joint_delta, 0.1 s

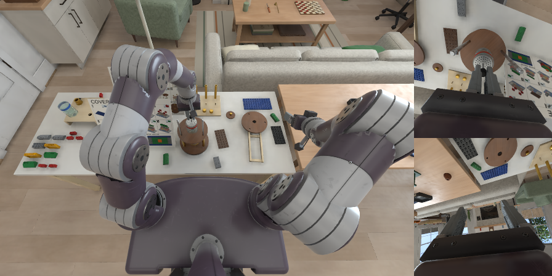R joints 42 -16 70 99 125 30 -151, 419 -390 1038, 75 -12 -65, 17 99 1, 80. L joints -16 27 29 85 0 39 22, 464 75 982, -1 0 -100, -10 99 0, 13. Torso joints 772. Base. Head 0 62. Camera 6 -1 1628, 47 0 -88, 0 -100 0

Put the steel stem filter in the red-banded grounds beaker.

L501515509496500480499494 B500500500
